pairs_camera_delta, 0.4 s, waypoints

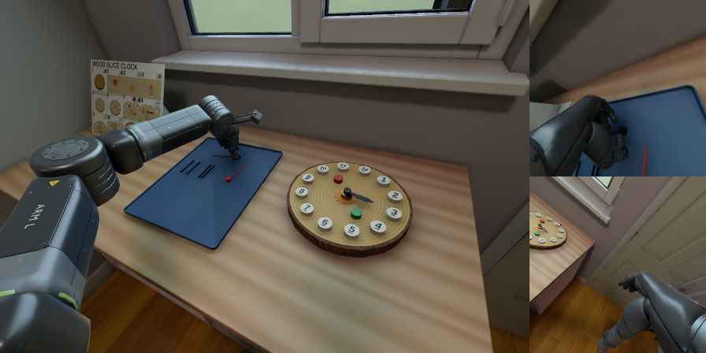R 440 105 -26, 10 75 65, 47 -61 64, 96, tips 15 -12 123, 21 106 124, 4 106 125, -13 107 122, -28 104 102. L -93 -73 792, 9 75 65, 3 65 -76, 12, tips 18 -28 106, 17 -66 107, 7 -43 74, -10 -40 66, -22 -39 59. Base. Head 29 30. Camera 467, -10 -76 -65

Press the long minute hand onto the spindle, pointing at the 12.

R: position x=+0 y=+0 z=+0 | L: position x=+0 y=+4 z=+3 rotation rx=-0.5 ry=+0.0 rz=+0.0 grip=-1 thumb thumb_x=+0 thumb_y=+0 thumb_z=+0 index index_x=+0 index_y=+0 index_z=+0 middle middle_x=+0 middle_y=+0 middle_z=+0 ring ring_x=+0 ring_y=+0 ring_z=+0 little little_x=+0 little_y=+0 little_z=+0 | head pan=-0.1 tilt=+0.0
